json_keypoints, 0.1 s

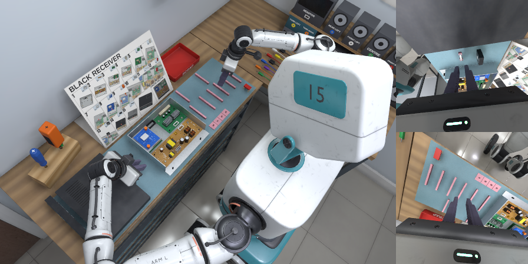R 456 -306 144, 8 4 -100, -38 92 0, 26. L 440 193 78, 2 -56 -83, 100 4 0, 17. Base. Camera 108 455 1109, 23 -44 -87, -75 -65 14
{"right": {"points": [445.9, -310.5, 263.8, 464.8, -327.2, 144.3, 447.2, -284.8, 144.4]}, "left": {"points": [437.7, 260.3, 177.6, 458.8, 193.9, 78.1, 421.8, 192.4, 78.2]}, "base": [0.0, 0.0, 0.000]}

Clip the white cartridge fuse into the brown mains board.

{"right": {"points": [446.0, -310.5, 263.8, 464.9, -327.1, 144.2, 447.2, -284.8, 144.3]}, "left": {"points": [437.6, 260.4, 147.5, 458.8, 193.9, 48.2, 421.8, 192.4, 48.2]}}
